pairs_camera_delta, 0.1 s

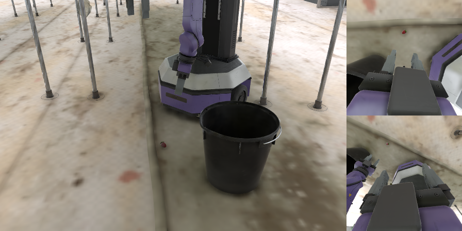R -145 -418 1208, 1 88 48, -66 -35 66, 94. L 24 -109 1209, -21 84 49, 9 -49 87, 44. Camera 775, -1 -88 -48

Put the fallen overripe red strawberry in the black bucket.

R: position x=-2 y=-1 z=+1 rotation rx=+0.0 ry=+0.4 rz=+0.2 | L: position x=-53 y=+19 z=+14 rotation rx=-0.2 ry=+5.6 rz=+5.4
